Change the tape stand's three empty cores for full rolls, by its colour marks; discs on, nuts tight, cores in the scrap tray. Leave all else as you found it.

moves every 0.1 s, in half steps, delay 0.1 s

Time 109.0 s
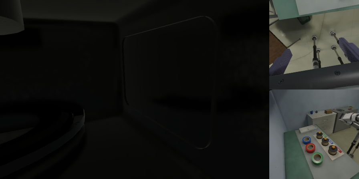C512 R429534323500600500590500543110e509503352

hold
R500496500
R500484500e500484500
R500468500e500468500
R500456500e500458500
R500448500e499454498
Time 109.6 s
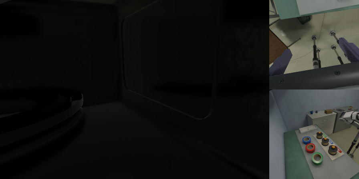C512 R429527323500600500590500543110e509497352

R500452500e499456498
R500460500e500460500
R500462500e500460500
R500462500e500460500
R500460500e500460500
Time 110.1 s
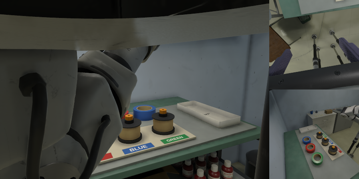C512 R429515323500600500590500543110e509486351

R500460500e500460500
R500464500e500462500
R500472500e501466502
R500486500e501478502
hold
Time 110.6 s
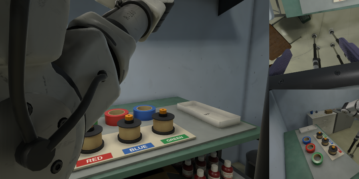C512 R429507323500600500590500543110e509476352

hold
hold
hold
R515506519
R531512543500504500500
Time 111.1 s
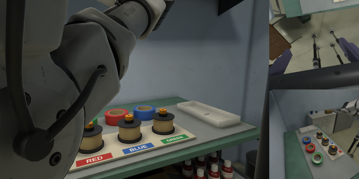C512 R430508324500600500590500543110e510478352

R547518561503524496500e556520478
R557520572507544492500e575482445
R560522577509554491500e572472436
R561522579509556491500e557484448
R561524579511556490500e544492459
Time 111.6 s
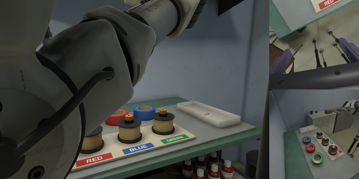C512 R445513343507600503600493505110e528477340

R561522579512554492500e537494463
R560522577514554493500
R560522577514554493500
R561522579515554494500
R561522579518554495500
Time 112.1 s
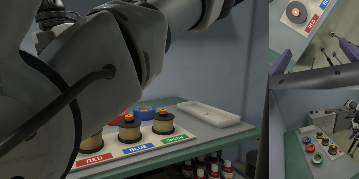C512 R462520365517598508588488454110e536476332

R560520577520554494500
R558520578520554494500e509508495
R559522580521552496500
R558522578521550498500
R546516564519542497500
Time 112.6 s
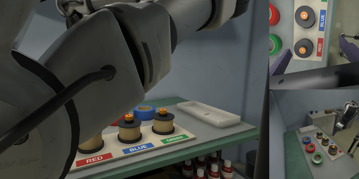C512 R479526385527595514554497416110e538477329

R533512546512530498500
R516506526509514500500
R505502509504504500500
hold
hold
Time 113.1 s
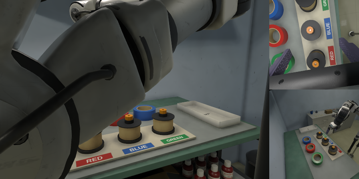C512 R484528392530594516542502409110e538477330

hold
hold
Re502510504
Re506526511
hold
Re501514506
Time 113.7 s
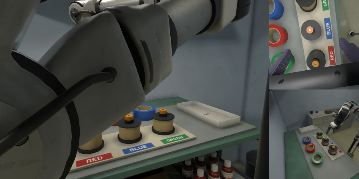C512 R483528392530594516542502409110e539481331

hold
hold
hold
hold
B500497500
B500492500
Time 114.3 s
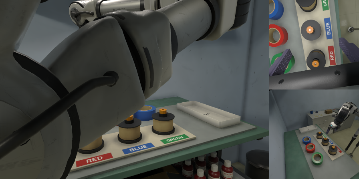C512 R484528392530594516542502409110e539482331

B501486500
B501481500
B501477500
B501473501
B501469501
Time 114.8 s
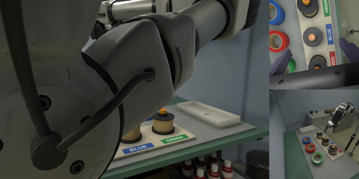C512 R493528397530594516542502409110e549482337

B501465500
B501462500
B502460501
B502459501
B501458500
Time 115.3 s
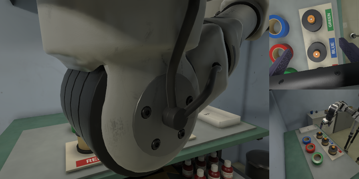C512 R511528407530594516542502409110e567482347

B501458500
B502458501
B502459501
B501460500
B501462500
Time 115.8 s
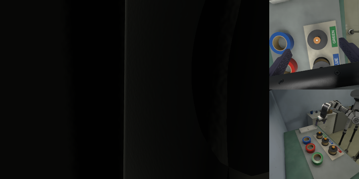C512 R531528417530594516542502409110e587482357

B501465501
B501469501
B501473500
B501477500
B501481500
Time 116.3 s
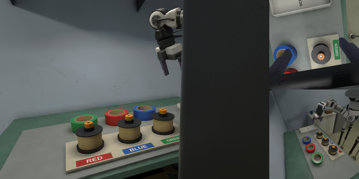C512 R545528425530594516542502409110e601482365

B501485500
B501490500
hold
hold
hold
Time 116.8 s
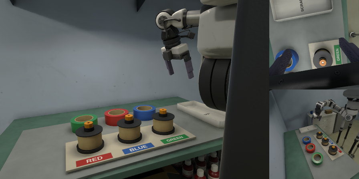C512 R549528427530594516542502409110e605482367

hold
hold
R494510497
R486518491500508500500
R481528485498548505500
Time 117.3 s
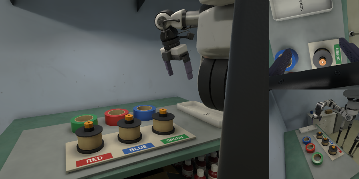C512 R548530426530594515540502409110e604482368

R478534480497590513460
R476536479499610516460
R474536480501614515460
R472536481505614513500
R470536482507614514460
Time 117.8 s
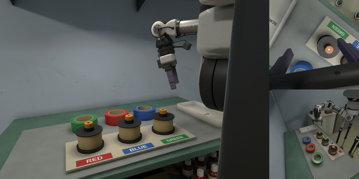C512 R541539421520597489447502415089e601484373

R471536483511616512460
R472536485512616510470
R471536488513614507500
R472536490513614504500
R475534490515614499500
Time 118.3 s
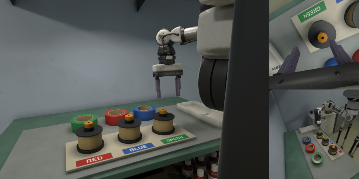C512 R533549417500600491400501507070e604483369

R477534490514610497500e496474488
R482528491510590497500e504510503
R487520493506566499500e511544512
R492512497504536498500e508538512
R497504499e503516505
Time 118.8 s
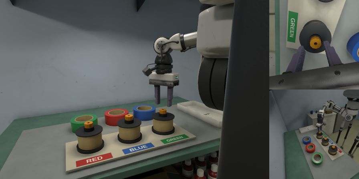C512 R529556415499600500430500571044e605486369

hold
hold
R502500504
R502504508
R501520506
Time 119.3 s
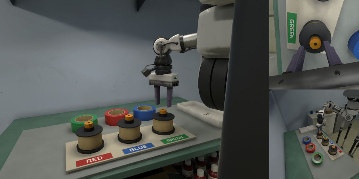C512 R529556416500600500430500572044e605487370

R499536503
R500536500
R500524500
R499512498
hold
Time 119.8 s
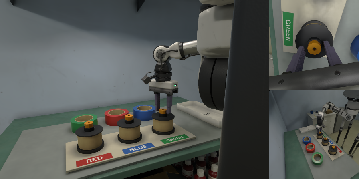C512 R529563416500600499430500572044e605490371

hold
R501498502500500500460
R501498502500500500460
R500500500500500500460
R500500500500500500460
R500500500500500500471
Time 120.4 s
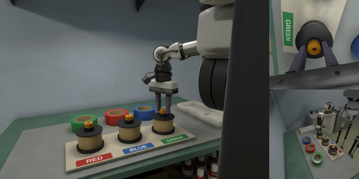C512 R529563416500600500430500572027e605490371

hold
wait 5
R502500499500452500500
R502500499500404500500
R502500499500386500500
R502500499502386499500
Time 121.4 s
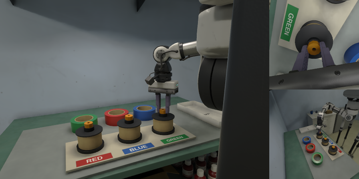C512 R528563416500600500406500534027e606493372

R502500499502386499500
R502500499501384497500e505522502
R502500499501384497500
R502500499501386497500
R504500498501386497500
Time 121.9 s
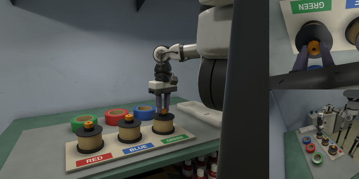C512 R528563416499600499425499433027e606498372

R504500498502384499500
R504500498502384499500
R502500499502384499500
R503500501502386499500
R503500501504386498500
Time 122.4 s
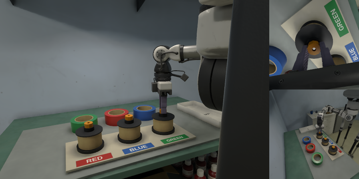C512 R528563416500600499523499403027e607502373

R503500501504384498500e503522501
R503500501502384499500
R503500501502386499500
R503500501502386499500
R503500501502386499500
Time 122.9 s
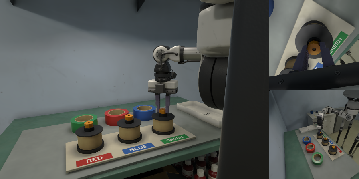C512 R528563416500600499597500474027e607506373

R503500501502386499500
R503500501502384499500
R501500502502392499510
R501500502502434499509
R501500502502476499500
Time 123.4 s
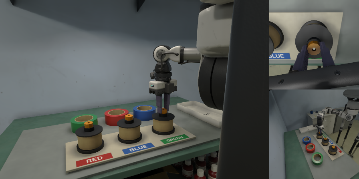C512 R529563416500600499573501568027e607508373

hold
hold
hold
R499500498500508500500
R499500498501548502500
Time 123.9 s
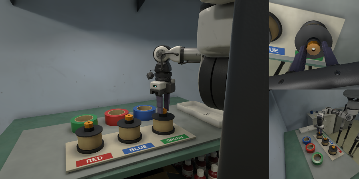C512 R529563416500600500570500571036e607508373

R500500500501590502500e503498496
R500500500500608500500
R500500500500612500500
R500498500500612500500
R500500500501612502500
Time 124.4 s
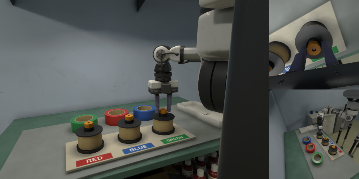C512 R529563416500600500600500492036e607505373

R500500500501612502500e500496500
R502500499498612501500
R500500500499612503500
R500502500501612502500
R500500500500612500500
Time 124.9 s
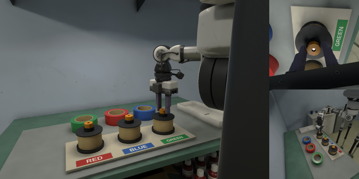C512 R529563416500600500543500410036e607503373

R500500500500612500500
R500500500500612500500
R500500500501614502500
R500500500501614502500
R500500500500612500500
